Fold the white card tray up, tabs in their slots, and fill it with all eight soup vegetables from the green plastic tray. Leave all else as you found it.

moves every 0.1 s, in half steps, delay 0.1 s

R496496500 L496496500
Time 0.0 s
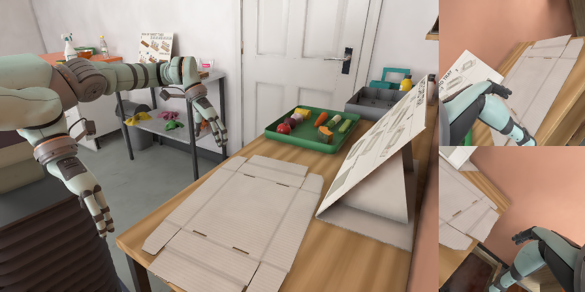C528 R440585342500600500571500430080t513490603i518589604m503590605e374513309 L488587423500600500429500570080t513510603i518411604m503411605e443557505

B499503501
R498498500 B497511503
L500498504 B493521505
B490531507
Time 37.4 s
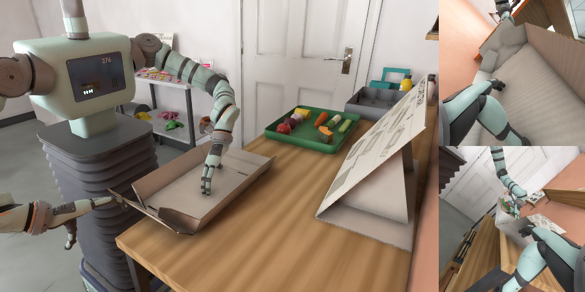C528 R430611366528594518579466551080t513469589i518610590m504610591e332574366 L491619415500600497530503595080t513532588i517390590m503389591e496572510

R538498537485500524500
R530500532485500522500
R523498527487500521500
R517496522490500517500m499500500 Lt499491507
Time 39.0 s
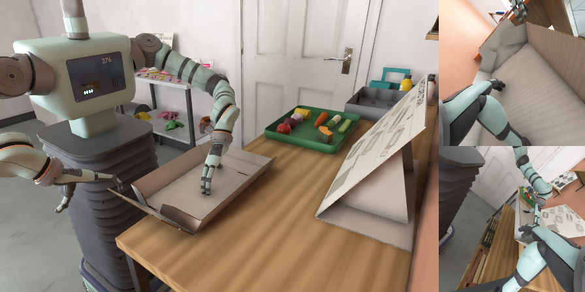C528 R415602383504600502586496552080t513471592i519609591m504608593e324551362 L491619415500600498530502595080t512531589i517390590m503389591e496572510

R544418519498516504500t500510507i498487509m500488509
R576440507500524498500i499488508m500488508 L503518506
R595464499503526492500t500504502i500490507m500492505 L502478502
R604482492503526488500t500504502i500495503m500494503 L500432502m502520508
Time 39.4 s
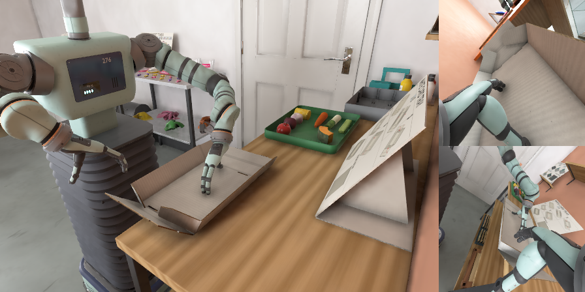C528 R430589385505600501593495537080t513481599i518594602m504593604e336550357 L491617415500600498531501595080t512527593i518390590m505401596e496571510

R606490493502526486500t500505502i500495502 L497398508t500499500m500505502
R603492496500526486500t500506504m500498501 L493390523504500498500t500506495m499487496
R603492496500528486500t500501500i500496501m500496501 L491414555508500497500t500507494m498483494
R603492494502528486500t500499500i500503499m500499500 L493442588515500496500m498485493
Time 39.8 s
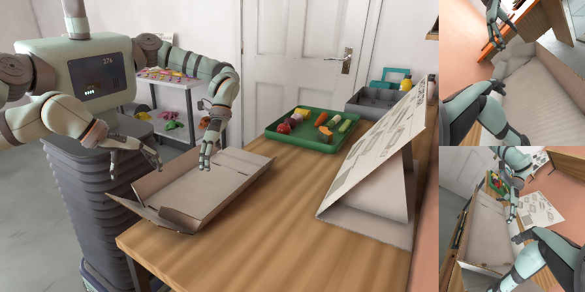C528 R453588383514599500597486518080t513487602i518585606m504590605e356559356 L490597421502600502531497595080t512529591i517390590m505398596e502558514

R606494493502526486500t500503501i500503499m500499500 L496464604517500496500m499491495
R608496491500526486500t500503502i500505498m500501500 L495478608516500498500
R608498491500528486500i500503499e593538533 L495484610516500498500
R604498492502528486500 L495484612519502496500
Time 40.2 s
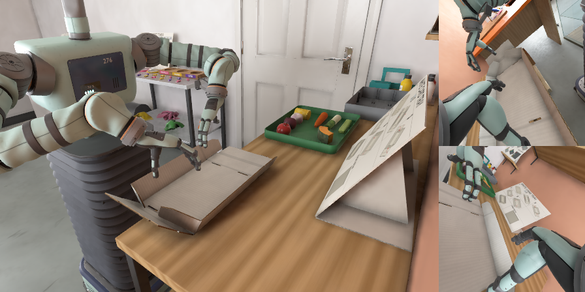C528 R478586381523597498597477498080t513489603i518586605m504589605e376566361 L489591444505599513530486594080t512531589i517390590m504389591e504549532

R600508492502526486500 L493484612519502496500
R592524493499524488500 L491484612517500496500
R559560495499516492500 L493486612519500496500
R525586497499508494500 L493494606519500496500
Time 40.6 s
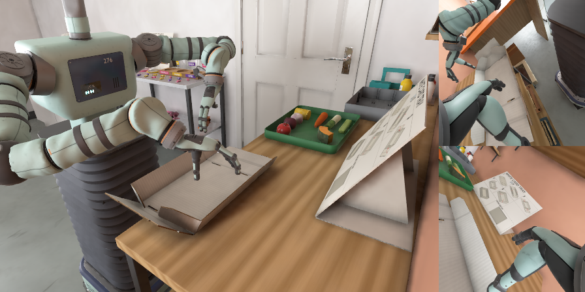C528 R497592380529595495594470482080t513490603i518589604m504590605e391572370 L488588469509596525530473592080t512531589i518390590m504389591e500538551

R504562497 L492528580514500498500
R496524498 L494558554510500497500
R496506500 L497544528
hold
